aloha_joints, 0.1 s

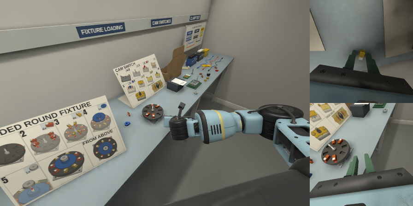R joints 84 41 -99 114 14 -85 -78, 534 -214 94, 78 -23 -58, -28 -96 0, 20. L joints 91 71 -103 69 89 -63 9, 449 620 21, 6 10 -99, -16 98 9, 31. Torso joints 499. Base. Head -12 40. Camera 122 -18 573, 75 -16 -64, -21 -98 0
[1.582, 1.234, -1.791, 1.201, 1.548, -1.100, 0.162, 0.28, 1.468, 0.717, -1.723, 1.995, 0.244, -1.490, -1.360, 0.18, 0.499, 0.000, 0.000, 0.000, -0.210, 0.696]

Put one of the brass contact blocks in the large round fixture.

[1.582, 1.234, -1.791, 1.201, 1.548, -1.101, 0.162, 0.03, 1.468, 0.716, -1.723, 1.995, 0.244, -1.489, -1.360, 0.18, 0.499, 0.000, 0.000, 0.000, -0.209, 0.697]
